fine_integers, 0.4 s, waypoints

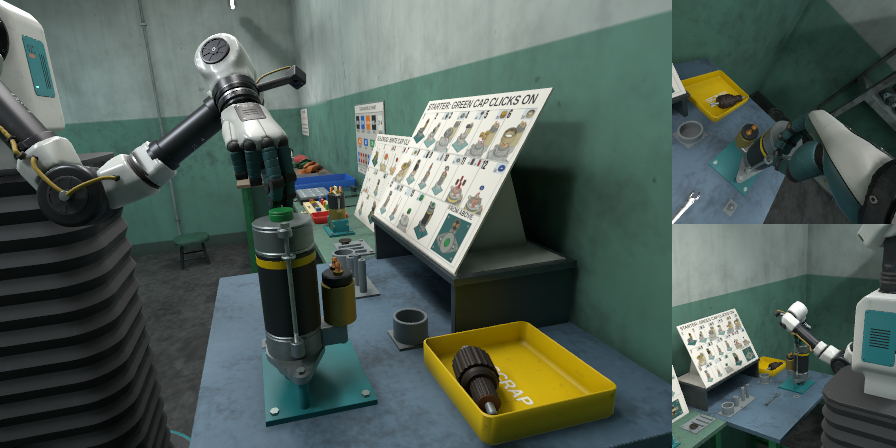R 489 -407 254, 6 -4 -100, 22 -97 5, 10, tips 15 33 124, 24 59 126, 6 56 124, -10 43 56, -22 42 51. Base. Camera 461 -972 361, 18 95 -25, 98 -20 -7
48863,-40683,25398,30748,3437,850,970,1479,3292,12426,2445,5883,12553,602,5640,12415,-1033,4274,5578,-2190,4152,5077,0,0,0

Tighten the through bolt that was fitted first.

48735,-40690,25400,26854,15094,494,1651,1479,3092,12426,2414,6273,12549,595,6315,12429,-1021,3845,6227,-2112,3963,5838,-3,10,4
